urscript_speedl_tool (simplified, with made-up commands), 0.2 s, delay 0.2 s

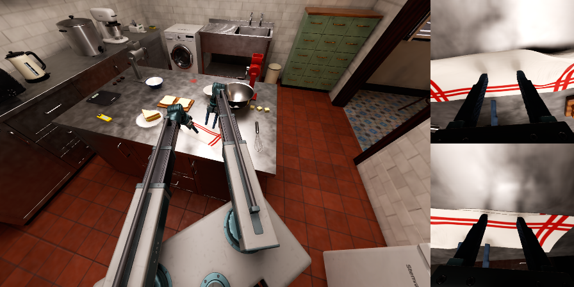R -36 676 700, -23 92 -32, 81 0 -58, 50. L -143 674 653, 23 91 33, -82 0 57, 50. Camera 702, 0 78 62, 100 0 0

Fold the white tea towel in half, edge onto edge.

right: speedl(in_tool([0.001, -0.009, 0.003, 0.01, 0.02, -0.01]), a=5)
right: rq_move(94)
left: speedl(in_tool([0.003, -0.009, 0.000, 0.00, 0.00, 0.00]), a=5)
left: rq_move(95)
